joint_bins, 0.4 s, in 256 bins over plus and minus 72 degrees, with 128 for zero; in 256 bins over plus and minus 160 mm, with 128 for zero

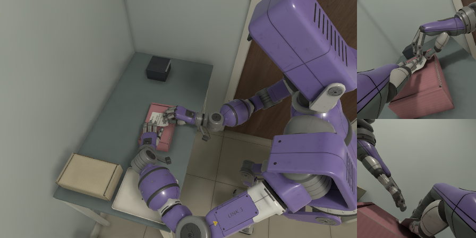R joints 42 22 -52 102 -67 -39 89, 555 -5 826, 80 18 -57, 55 12 82, 0, tips 15 39 124, 21 51 125, 4 53 125, -13 50 122. L joints 78 46 -64 86 97 -41 -43, 554 117 791, 7 -23 -97, -47 85 -23, 29, tips 55 -104 74, 27 -143 97, 4 -153 102, -17 -145 97. Torso joints 390. Base. Camera 269 489 1670, 23 -51 -83, -91 -40 -1

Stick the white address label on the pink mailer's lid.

128 128 128 128 127 128 129 0 128 128 128 128 128 128 128 128 128 128 128 128 125 121 127 121 125 131 125 78 128 128 128 128 128 128 128 128 128 128 128 128 128 128 128 128
